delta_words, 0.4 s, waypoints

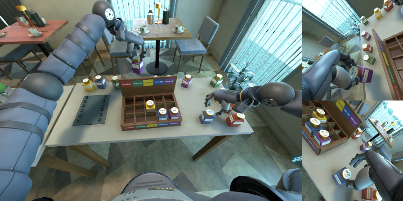R 289 434 304, -1 100 0, -46 0 89, 42, tips 15 18 125, 24 75 126, 7 76 125, -10 40 65, -22 39 59. L -72 308 533, -6 99 13, -89 0 -45, 29, tips 16 -24 124, 23 -68 125, 6 -68 126, -10 -41 57, -22 -41 51. Base. Head -5 51. Camera 552, 0 78 63, 100 0 0

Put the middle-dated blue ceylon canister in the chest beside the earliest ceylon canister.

R down 2 tipaway 0 close 1t500500500i500499500m500500500r500500501l500500500 L right 58 up 37 near 36 cw 16 close 15t499489498i499505499m500507498r500500500l500500499 E501499
